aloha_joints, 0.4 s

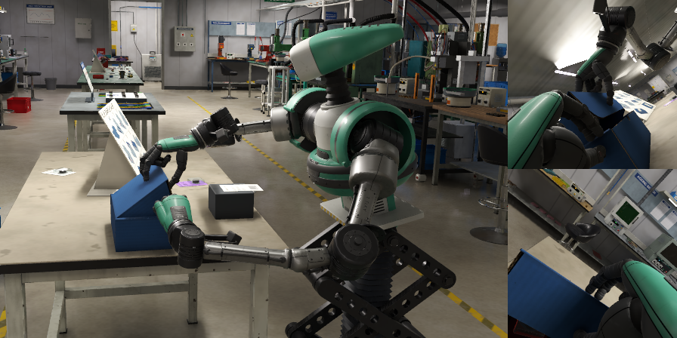R joints 91 28 -75 117 25 -94 77, 559 1 142, 38 0 -93, 93 1 38, 47, tips 15 15 124, 24 77 126, 6 77 125, -10 41 66, -21 39 60. L joints 40 40 -22 82 142 -72 -88, 539 136 78, 11 -87 -48, -4 48 -88, 10, tips 15 -34 125, 23 -58 125, 8 -60 125, -10 -40 66, -22 -39 60. Torso joints 156. Base. Camera 705 1536 494, -24 -95 -20, -97 24 3
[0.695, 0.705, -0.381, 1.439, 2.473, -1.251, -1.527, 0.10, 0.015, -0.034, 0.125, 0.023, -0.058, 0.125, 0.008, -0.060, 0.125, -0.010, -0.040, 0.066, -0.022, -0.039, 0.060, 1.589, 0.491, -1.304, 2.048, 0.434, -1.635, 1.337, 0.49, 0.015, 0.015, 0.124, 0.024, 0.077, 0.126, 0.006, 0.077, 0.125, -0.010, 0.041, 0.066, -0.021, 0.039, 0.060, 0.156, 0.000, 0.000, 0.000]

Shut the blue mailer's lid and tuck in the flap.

[0.721, 0.776, -0.335, 1.477, 2.493, -1.277, -1.436, 0.02, 0.015, -0.034, 0.124, 0.024, -0.058, 0.125, 0.006, -0.049, 0.120, -0.010, -0.040, 0.066, -0.022, -0.039, 0.060, 1.556, 0.510, -1.354, 2.107, 0.374, -1.648, 1.395, 0.34, 0.016, 0.020, 0.124, 0.024, 0.076, 0.125, 0.007, 0.076, 0.125, -0.010, 0.040, 0.065, -0.021, 0.039, 0.060, 0.156, 0.000, 0.000, 0.000]
